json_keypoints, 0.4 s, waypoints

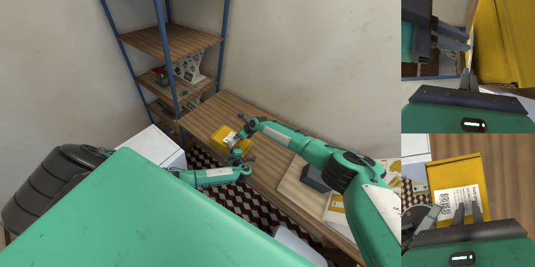R 690 108 97, 9 41 -91, 99 -16 2, 18. L 614 126 90, 73 66 -18, -21 -4 -98, 0. Base. Head 31 51. Camera 121 39 788, 53 32 -78, 51 -86 0
{"right": {"points": [679.0, 59.1, 205.9, 670.6, 111.5, 96.6, 708.5, 105.2, 97.5]}, "left": {"points": [526.0, 47.6, 112.0, 611.7, 126.0, 80.5, 615.9, 126.8, 100.3]}, "base": [0.0, 0.0, 0.000], "head": [0.537, 0.897]}

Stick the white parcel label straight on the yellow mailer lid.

{"right": {"points": [678.9, 58.3, 192.7, 670.5, 110.9, 83.5, 708.4, 104.5, 84.3]}, "left": {"points": [525.9, 47.1, 112.6, 611.6, 125.6, 81.1, 615.8, 126.3, 100.7]}, "base": [0.0, 0.1, 0.000]}
